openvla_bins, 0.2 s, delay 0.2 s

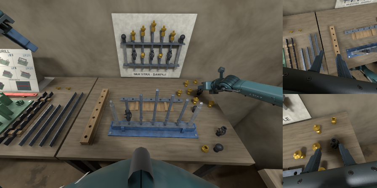R 402 -43 705, 1 2 100, 100 0 -1, 48. L -376 -159 366, 19 39 90, 90 31 -32, 33. Base. Head 0 43. Camera 557, 0 -73 -69

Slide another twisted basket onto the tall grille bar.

129 128 128 128 128 128 111 128 128 128 128 128 128 78 128 128 128 128 128
